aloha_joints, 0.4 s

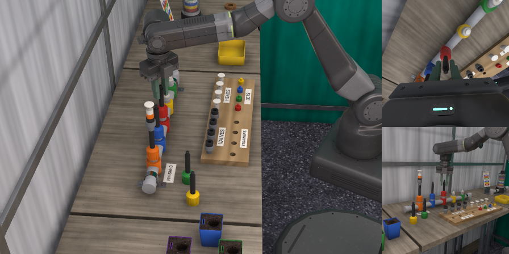R joints -36 45 52 0 82 53, 600 316 151, 0 0 -100, -29 -96 0, 22. Torso joints 404. Base. Camera -189 1369 1063, 43 -66 -62, -84 -53 -1
[-0.633, 0.788, 0.914, 0.001, 1.438, 0.923, 0.20, 0.404, 0.000, 0.000, 0.000]

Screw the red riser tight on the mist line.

[-0.633, 0.788, 0.914, 0.000, 1.440, 0.016, 0.20, 0.404, 0.000, 0.000, 0.000]
